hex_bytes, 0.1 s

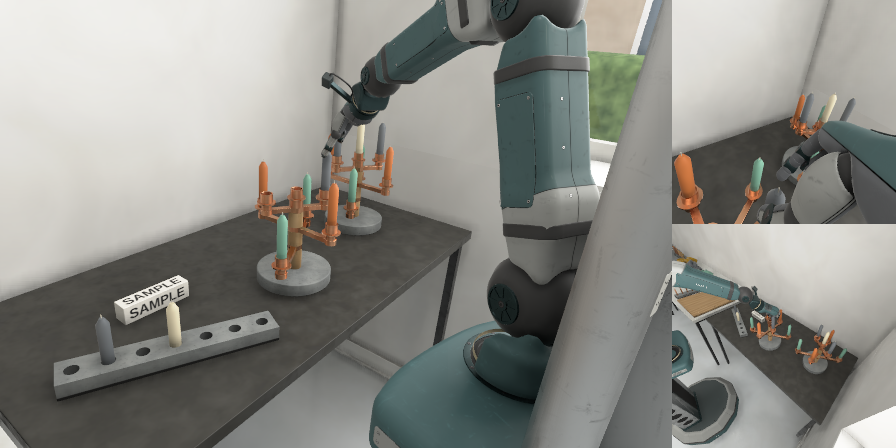R -1 260 1012, -46 88 7, 15 0 99, 18, tips 15 23 124, 16 70 126, 6 43 66. Base. Camera 1342, 3 40 92, 100 -7 0

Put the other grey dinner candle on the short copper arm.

8907507D18288027B4CF3800800800800800800800800800800800800
